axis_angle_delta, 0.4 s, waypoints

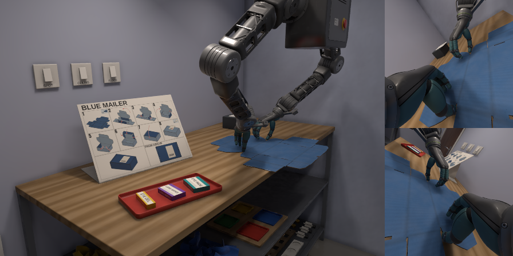R 256 -99 800, 13 16 -98, 60 77 21, 40, tips 12 21 124, 21 76 125, 4 76 125, -12 77 122. L 257 103 800, 14 -15 -98, -60 77 -21, 42, tips 13 -19 124, 21 -76 125, 4 -76 125, -12 -77 122. Base. Camera -395 1251 1194, 62 -75 -23, -77 -64 -2

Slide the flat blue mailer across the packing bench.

right position: -0.4 -0.2 -0.7; rotation: 0.04 0.81 -0.58 0.2; gripper: 5.3; thumb: 0.6 -1.2 0.1; index: 0.0 0.0 0.0; middle: 0.0 0.0 0.0; ring: 0.0 0.0 0.0
left position: -0.6 -0.1 -0.9; rotation: -0.74 0.66 0.15 0.4; gripper: 5.0; thumb: 0.9 0.8 0.2; index: 0.0 0.0 0.0; middle: 0.0 0.0 0.0; ring: 0.0 0.0 0.0
base: 0.0 0.0 0.0
